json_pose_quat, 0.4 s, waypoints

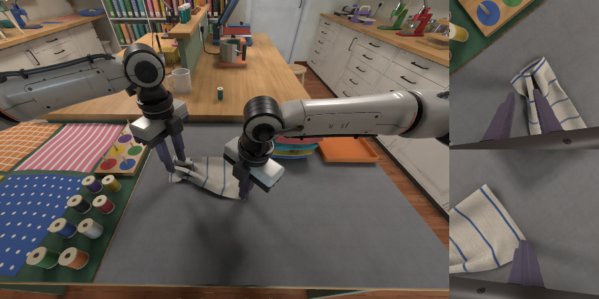R 390 -55 834, 3 3 -100, -71 -70 -5, 0. L 455 138 891, -2 -1 -100, 88 -47 -1, 36. Base. Head 0 46. Camera 151 0 1257, 70 0 -72, 0 -100 0
{"right": {"position": [0.390, -0.055, 0.834], "rotation": [0.020, -0.923, 0.384, -0.010], "gripper": 0.000}, "left": {"position": [0.455, 0.138, 0.891], "rotation": [0.000, -0.859, -0.513, 0.010], "gripper": 0.036}, "base": [0.000, 0.000, 0.000], "head": [-0.001, 0.798]}

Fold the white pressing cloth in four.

{"right": {"position": [0.390, -0.055, 0.833]}, "left": {"position": [0.450, 0.144, 0.885], "rotation": [-0.001, -0.811, -0.585, 0.005], "gripper": 0.033}, "head": [-0.001, 0.800]}
